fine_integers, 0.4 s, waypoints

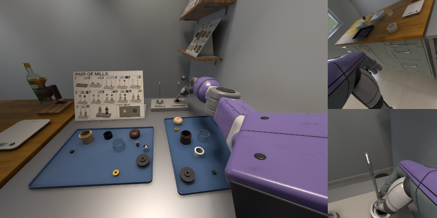R 548 -758 980, 63 16 -76, 23 -97 -1, 1, tips 15 32 125, 17 53 126, 7 44 69, -10 41 61. L 328 498 1136, 0 0 -100, -100 0 0, 96, tips 15 12 123, 21 -106 124, 4 -106 125, -13 -107 122. Base. Head -52 31. Camera 140 -71 1343, 53 -67 -51, -78 -62 0
54799,-75783,97975,-28517,-3301,-10412,115,1526,3206,12485,1698,5259,12595,661,4383,6854,-997,4124,6106,32775,49777,113599,22199,-22213,23,9600,1500,1197,12309,2112,-10565,12424,399,-10619,12530,-1256,-10690,12154,0,0,0,-8996,5389

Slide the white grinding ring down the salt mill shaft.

51344,-75762,101338,-28464,-3536,-10372,3393,1515,1161,12463,1553,7998,12492,661,4383,7254,-997,4022,6536,32781,49781,113595,22199,-22213,23,9600,1500,1196,12309,2112,-10563,12425,399,-10616,12531,-1257,-10692,12153,3,2,3,-8980,5391
